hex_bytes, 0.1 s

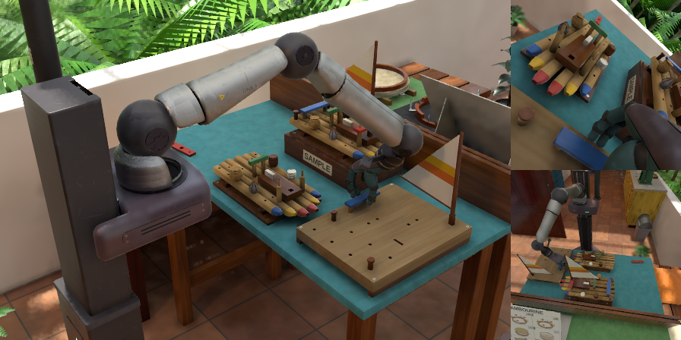R 254 908 1402, 0 100 0, -59 0 81, 35, tips 15 22 124, 23 72 125, 7 72 125, -10 40 66, -21 39 60. Base. Camera 986, -1 50 86, 100 3 0

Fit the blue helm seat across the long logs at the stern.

800800800800800800B9D800800800800800800800800800800800800800800800800800800
